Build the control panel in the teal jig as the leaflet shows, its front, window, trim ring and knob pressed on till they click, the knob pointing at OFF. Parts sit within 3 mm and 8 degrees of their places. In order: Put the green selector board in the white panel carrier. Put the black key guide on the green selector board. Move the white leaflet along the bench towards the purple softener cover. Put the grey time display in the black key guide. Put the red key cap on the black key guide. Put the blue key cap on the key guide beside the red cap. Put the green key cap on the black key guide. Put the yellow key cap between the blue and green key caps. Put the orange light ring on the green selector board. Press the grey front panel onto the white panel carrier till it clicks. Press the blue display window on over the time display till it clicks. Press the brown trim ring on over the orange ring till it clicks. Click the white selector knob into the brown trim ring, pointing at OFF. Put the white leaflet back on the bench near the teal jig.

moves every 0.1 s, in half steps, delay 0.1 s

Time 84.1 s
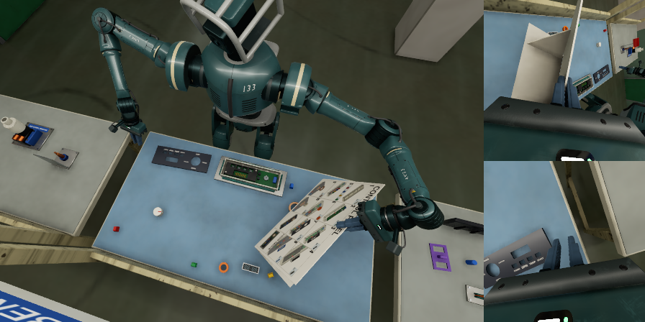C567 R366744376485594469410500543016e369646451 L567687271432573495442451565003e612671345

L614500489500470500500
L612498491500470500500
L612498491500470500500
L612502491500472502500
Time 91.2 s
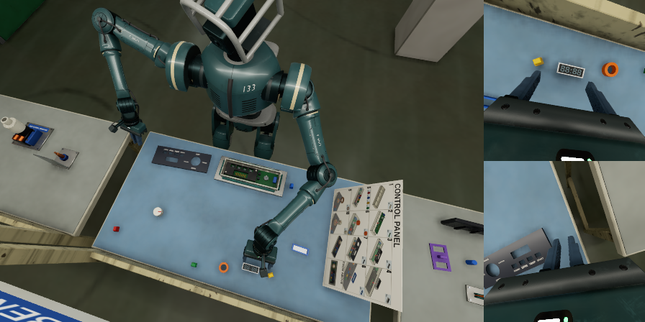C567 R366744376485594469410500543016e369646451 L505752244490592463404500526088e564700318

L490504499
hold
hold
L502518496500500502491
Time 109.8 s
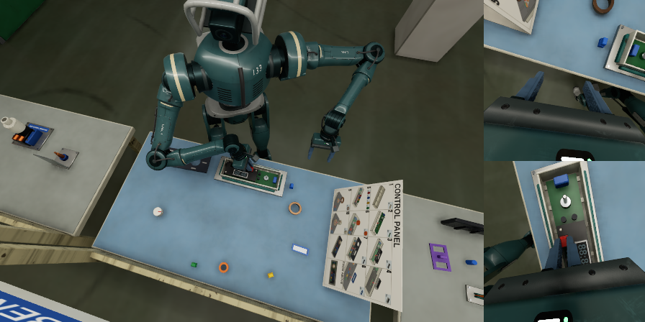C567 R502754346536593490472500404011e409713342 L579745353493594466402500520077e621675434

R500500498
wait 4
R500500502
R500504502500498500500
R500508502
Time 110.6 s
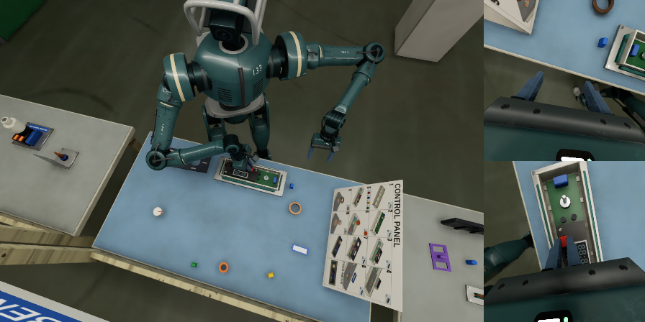C567 R502753346536593489472500404011e409713342 L579745353493594466402500520077e621675434

R500512500
R500512500
R500512500
R500512500
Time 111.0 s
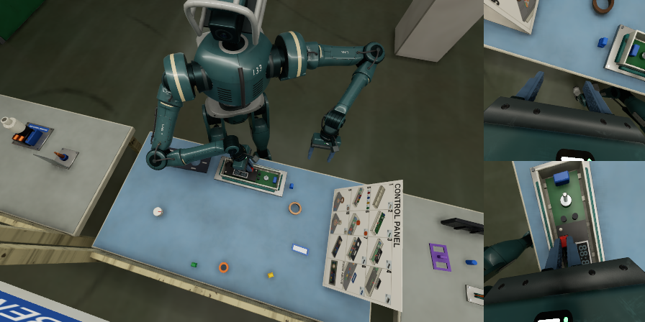C567 R502756346536593490473500404011e409714343 L579745353493594466402500520077e621675434

R500512500
R500508500
hold
hold
R500502500500500500510
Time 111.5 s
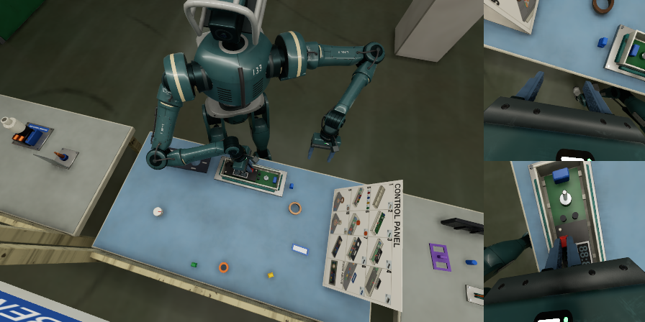C567 R502758346536593490473500404011e409715343 L579745353493594466402500520077e621675434

R500502500500500500507
hold
hold
R500494500 L494502494500500500460
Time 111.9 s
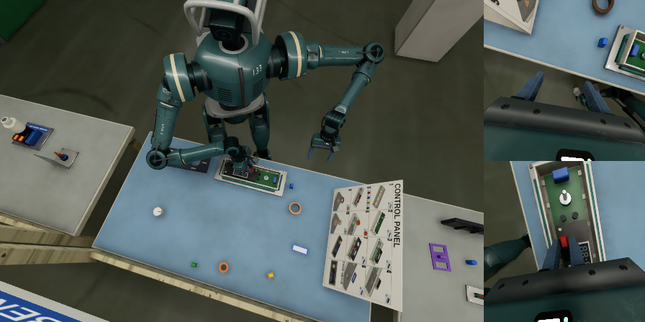C567 R502758346536593490473500404018e409715344 L579745353493594466402500520077e621675434

R500478500 L475506482500500500460
R492460495500502500500 L454512465500500500460
R469446486500508500500 L433518448502502500468
R442446476500514500500 L420522437
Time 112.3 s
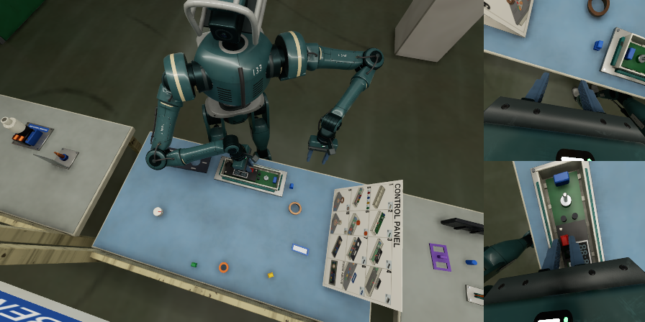C567 R501754346536593490472500404018e408713342 L574746350493594466402500520053e621679428

R420466465500522502500 L414524435502502500500
R405488458500526502500 L420524441502502500500e462552402
R399498456502528502500 L437520452
R397498456502528502500 L456512467
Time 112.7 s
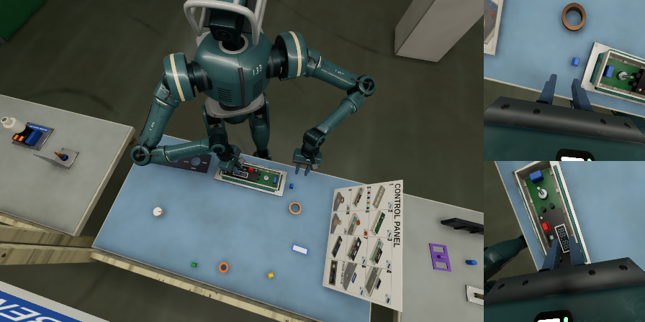C567 R486746339534593484459500409018e394706345 L557751337493595468402500522030e615693407

R397498456500528502500 L477506483
R397498456500530502500
R397498456502530502500
R397498456502528502500
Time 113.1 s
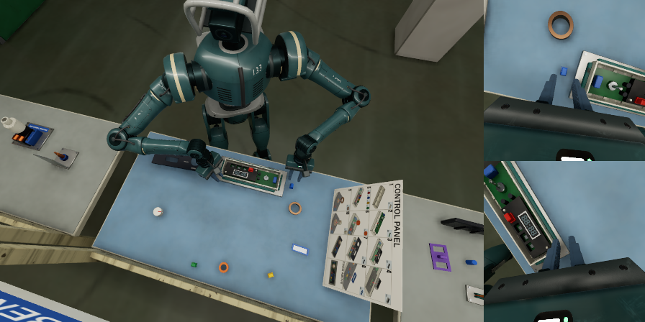C567 R464745330529593478440500420018e375695356 L551753332493595468402500522030e611696400

R399498456500526502500
R405498462500524502500
R424498469502518500500
R446498477502512500500
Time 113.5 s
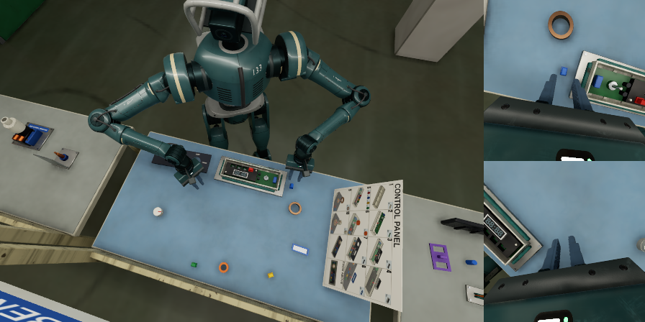C567 R443744321523594474426499433018e364681368 L551753332493595468402500522030e611696400

R473500490500506500500
hold
R500500500
hold
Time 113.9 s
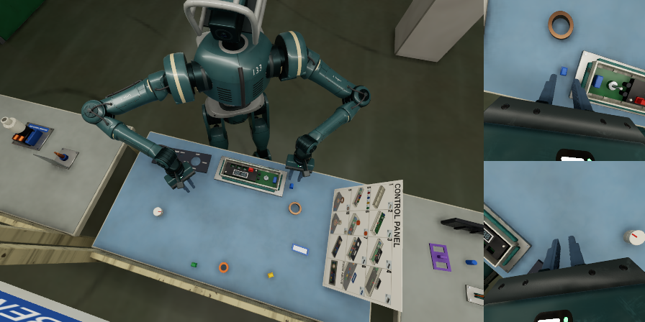C567 R435744319522594473422500437018e361677371 L551753332493594468402500522030e611696400

L500506498502500498491
L500522494
L497536488
L497540486
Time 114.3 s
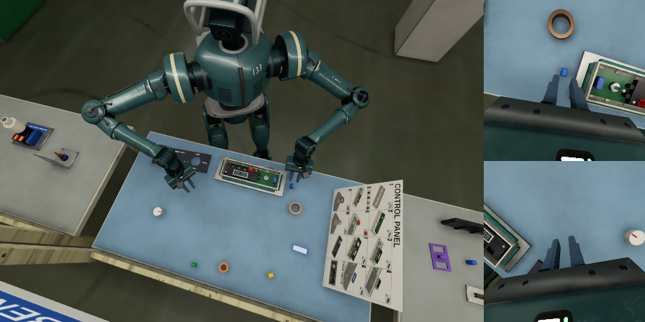C567 R435744318522594473422500437018e361677371 L551756332494595469402501522021e610697399

L497538488
L499532490
L500524492
L498514496
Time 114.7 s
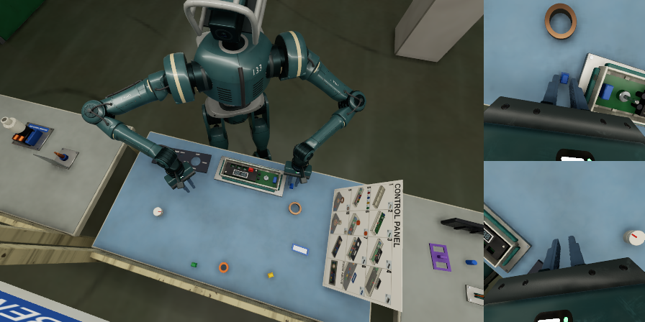C567 R435744318522594473422500437018e361677371 L551763329494595469402501522021e608701398

L498506498
L500502498
hold
hold
L500500500500500500485
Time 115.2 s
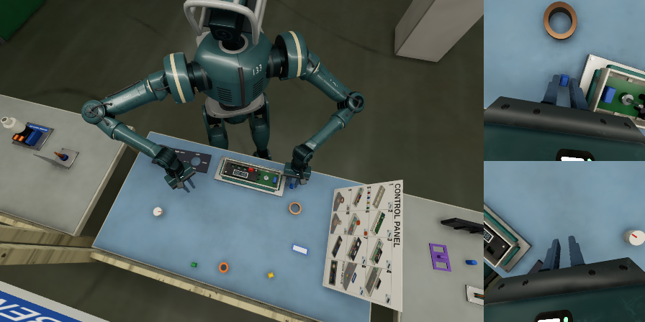C567 R435744318522594473422500437018e361677371 L551765329494595469402501522021e607702398

hold
hold
hold
hold
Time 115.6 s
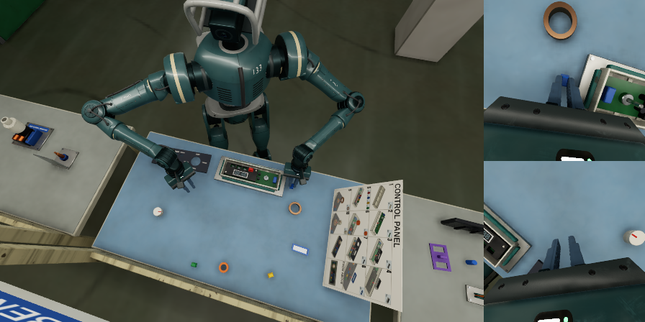C567 R435744319522594473422500437018e361677371 L551765329494595469402501522011e607702398

hold
L500478500500502500500
L500456500500506500500
L498444502500518500500
L494444502502530500500
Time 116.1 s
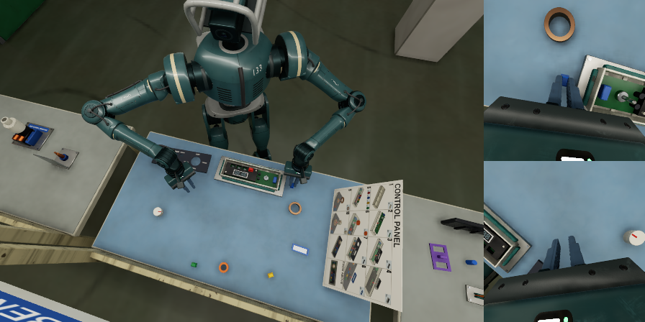C567 R435744318522594473422500437018e361677371 L551760328493595469403501524011e608700398

L486448505502536500500
L476452507500538500500
L467464512500538500500
L459476515500536500500
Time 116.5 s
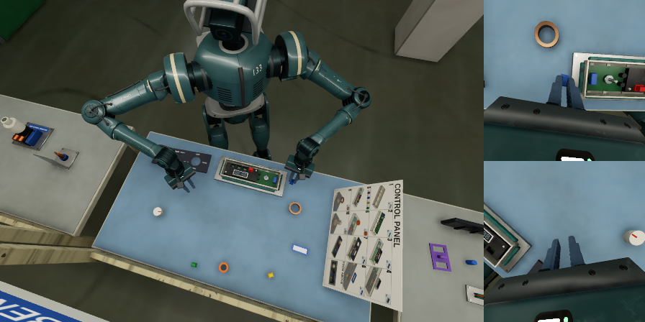C567 R435744318522594473422500437018e361677371 L549750329487595472410500543011e610695397

L453488515500538500500
L453496515500538500500
L453500517500538500500e489498477
L453500517500538500500
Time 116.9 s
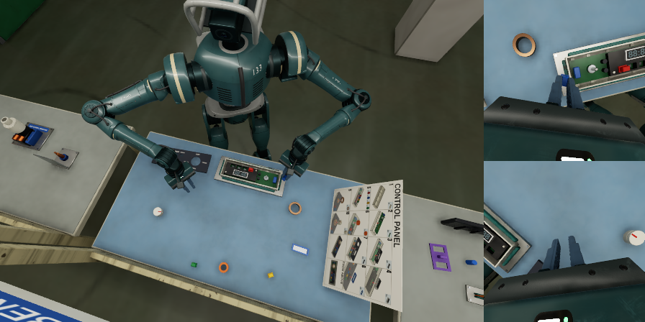C567 R435744318522594473422500437018e361677371 L539746333479595477427501569011e609694393

L453500517500536500500
L453500517500536500500
L455500517502538500500
L455500517502538500500
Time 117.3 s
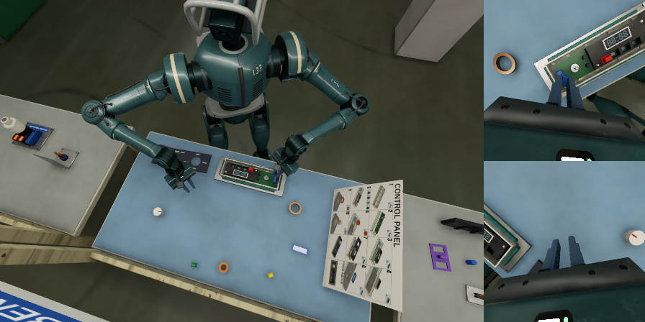C567 R435744318522594473422500437018e361677371 L530746336474595482446501584011e606695388

L455500517500538500500
L455500517500536500500
L455500517500536500500
L453502517500538500500
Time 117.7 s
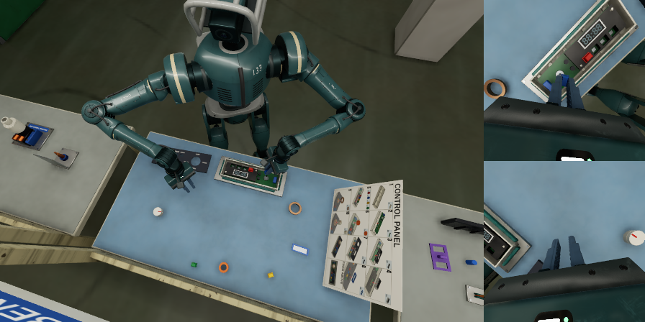C567 R435744318522594473422500437018e361677371 L519746340470595492475500597011e601695382

L451500519500538500500
L451500519500538500500
L451500519500538500500
L449502521500536500500
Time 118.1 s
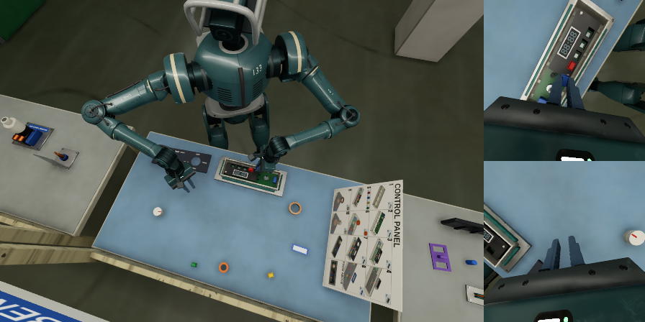C567 R435744318522594473422500437018e361677371 L509746344469595500502500600011e595697376

L443512522500530500500
L441524522500524500500
L459536515500514500500
L480542505
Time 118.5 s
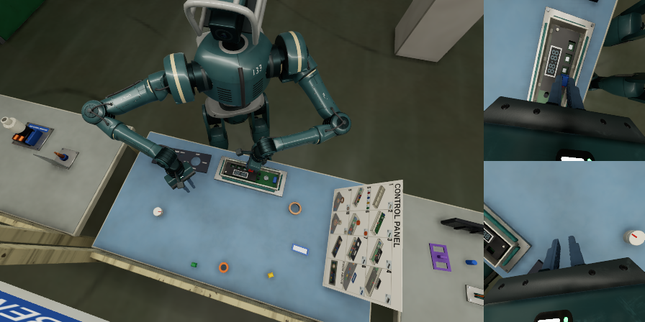C567 R435744319522594473422500437018e361677371 L498748349470595508525500597011e585699369

L494528502
hold
L500500500
hold
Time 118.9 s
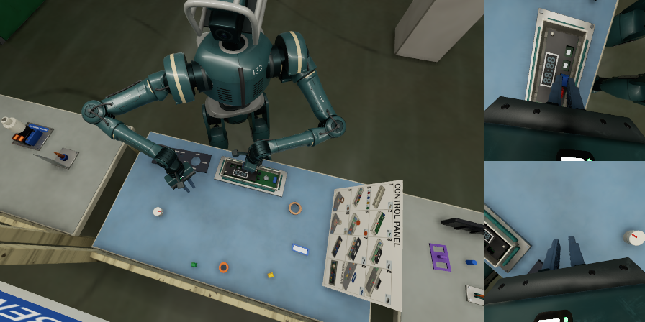C567 R435744319522594473422500437018e361677371 L495754350470595508527500596011e583702369

hold
L502502498
L502504496
L502506498
L500510500
L500512500
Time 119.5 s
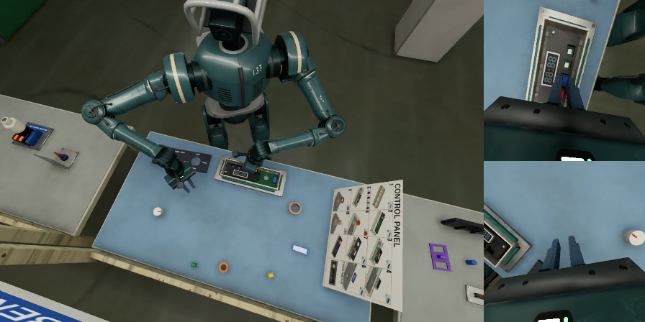C567 R435744318522594473422500437018e361677371 L495755349470595508527500596011e583702369

L500512500
L500512500
L500512500
L500510500
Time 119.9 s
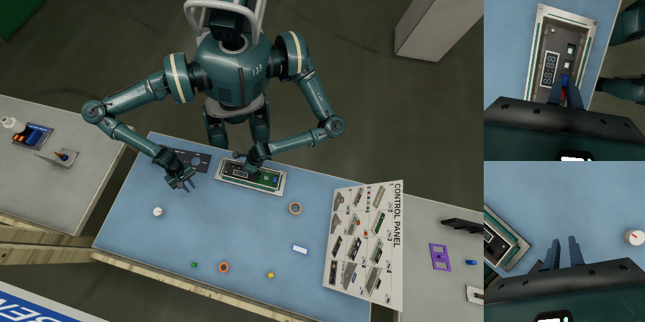C567 R435744319522594473422500437018e361677371 L495757349470595508527500596011e583703370

hold
L500502500
hold
hold
L500502500500500500510
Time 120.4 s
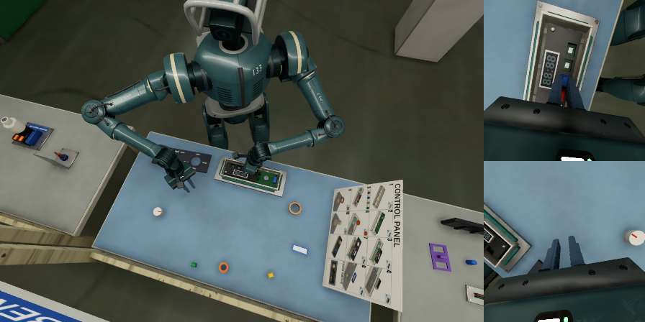C567 R435744319522594473422500437018e361677371 L495758349470595508527500596011e583704370

L500502500500500500507
hold
hold
R500502494500502500518 L500494500
R502504472500510500500 L500480500
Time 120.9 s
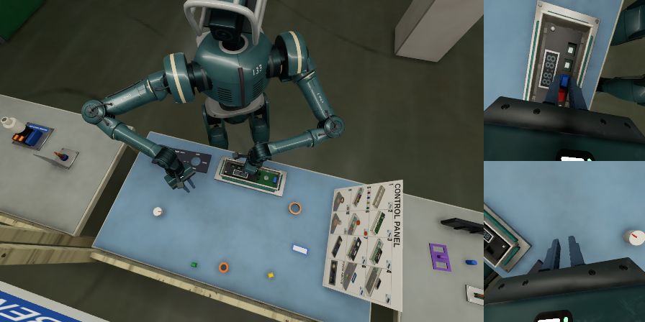C567 R435744319522594473422500437018e361677371 L495759349470595508527500596018e583704370

R507504443500518500500 L500464498
R509506417498526500500e529538454 L500446498
R508506403498532500500 L500436500
R508506401498536500500 L500442500
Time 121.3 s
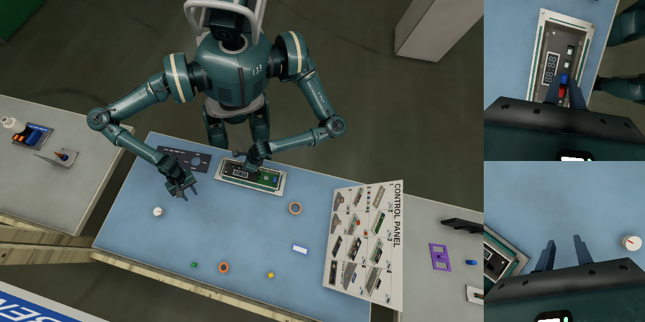C567 R436745308519594470415500447036e365683365 L495752349470595508527500596018e583701369

R508506405498536500500 L500456502
R508506405496536500500 L500478502
R506506407496536500500
R506506407496536500500 L500500500
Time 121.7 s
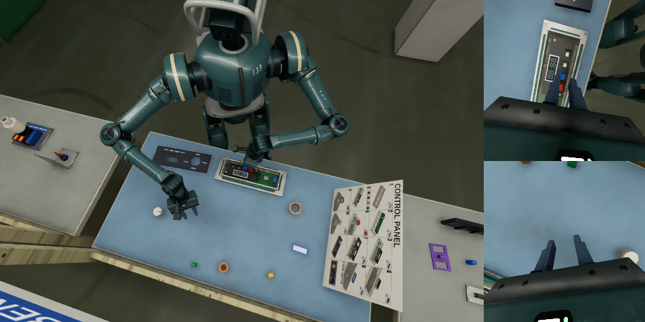C567 R438746287511593466404500470036e375691354 L495742349470595508527501596018e584696367

R506504407496536500500
R508506407496534500500
R508506405496534500500
R508510403498534502500
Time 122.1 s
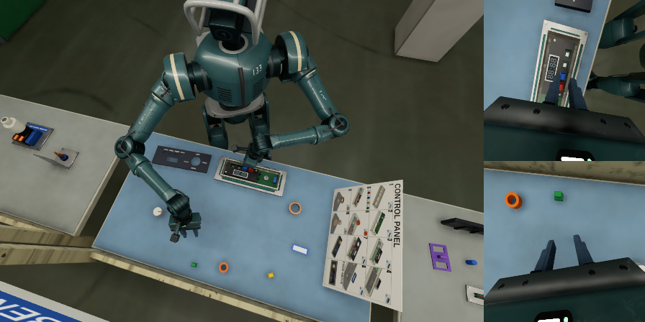C567 R439748270503593463400500493036e389697343 L495742349470595508527500596018e584696367

R506512407498532502500
R505514426496526500500
R503512450496518500500
R501506476 L498500500
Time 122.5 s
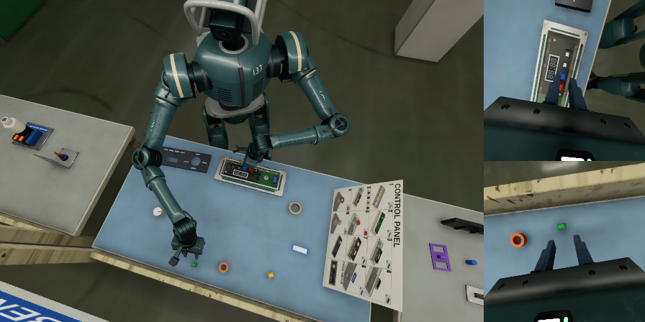C567 R440750249493592462402500519036e406697334 L495742349470595508527500596018e584696367

R500502492
hold
hold
R500500500
R500500500500500500491
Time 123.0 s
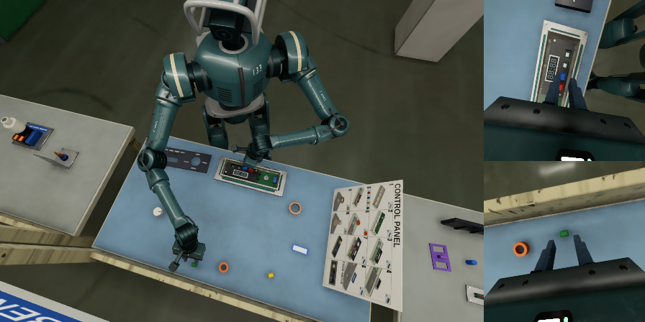C567 R440751246491592462403500522036e410697332 L495742349470595508527500596018e583696367

R500512496
R499528490500502500500
R501540488
R501540488
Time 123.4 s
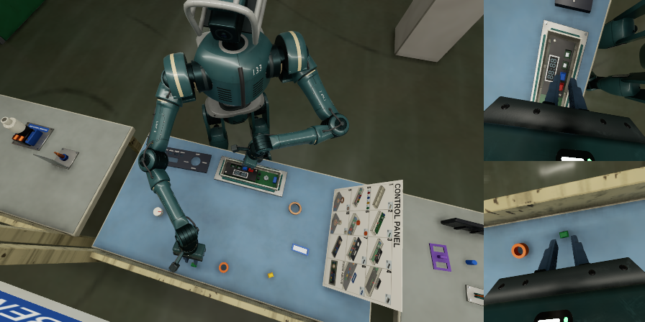C567 R440754245491592462403500523027e412698332 L495742349470595508527500596018e583696367

R499532488
R497526490
R500518492
R500510496
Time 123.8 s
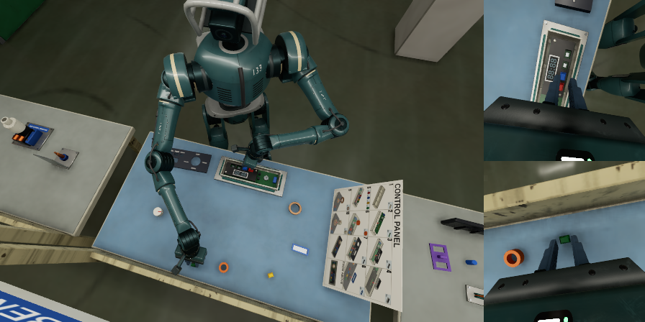C567 R440761242491592462403500523027e417699331 L495742349470595508527500596018e583696367

hold
R500500500
R500500500500500500483
R500502500
hold
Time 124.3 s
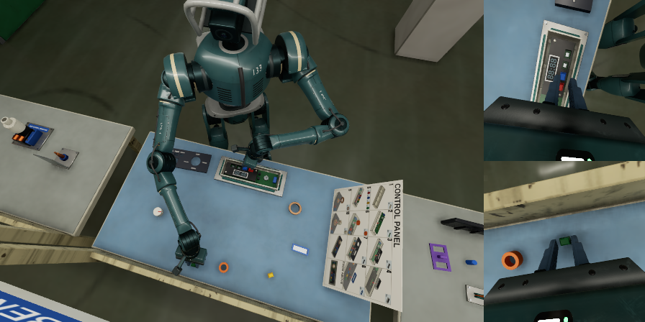C567 R440763242491592462403500523027e418699331 L495742349470595508527500596018e583696367

hold
hold
R500502500500500500493
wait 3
R500480500 L514492501500494500500
R500456500 L532482500500486500500
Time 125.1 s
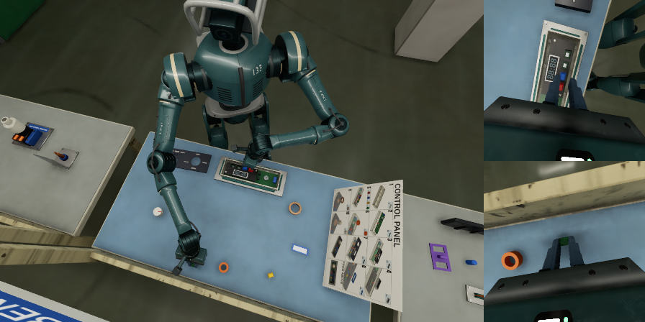C567 R440763242491592462403500523017e418699331 L495742349470595508527500596018e583696367

R506428508500492500500 L552470501500476500500
R513420523500486500500 L564464504500470502500
R529438548500480500500 L570462504500466502500
R543466572500480500500 L570462504500462500500
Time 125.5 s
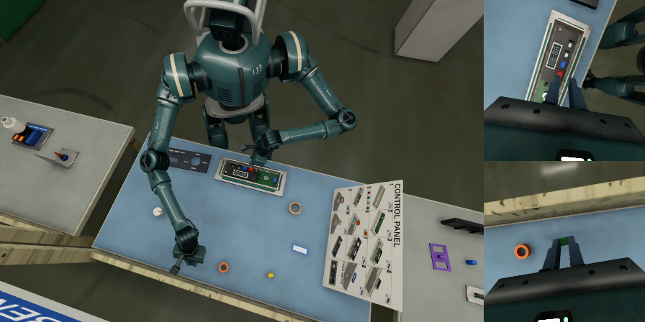C567 R441750244493592461402500518017e411696331 L505737349468595503511501599018e593694372

R551488585502478500500 L570462504500462500500
R554496589502476500500 L570464506500462500500
R554502591502476500500 L570466506500462500500
R554502591500476500500 L568466506500462500500
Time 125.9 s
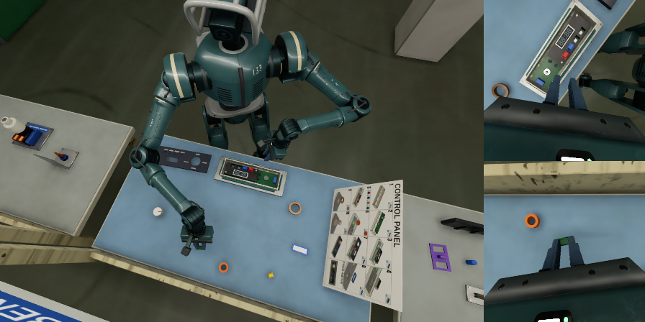C567 R452745260499592460400500502017e401697336 L520729350468595494484501599018e605689384

R556502591500478498500 L566468506500462502500
R556502591502478498500 L567470508500462502500e538466566
R554500589502478500500 L567472508502462500500
R549498585500480500500 L567474508502464500500
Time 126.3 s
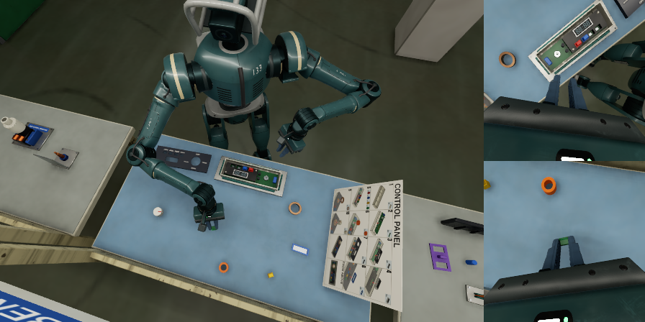C567 R463745280506592461401500485017e397700339 L534722351470594485457501590018e614682397

R542500570500484500500 L567476510500464500500
R531500550502490500500 L569476512500462500500
R516500527502494500500 L569478514500462500500
L567480514500462500500
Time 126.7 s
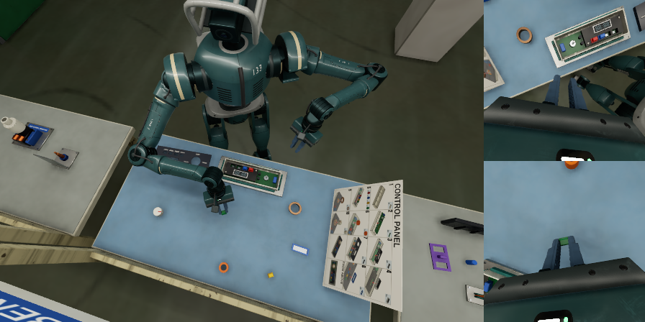C567 R472745294510592462404500474017e398702340 L549716353475594478434500575018e620677412

R500502500 L567480516500462500500
L567480518500462500500
L569480520498462500500
L569480522498462500500
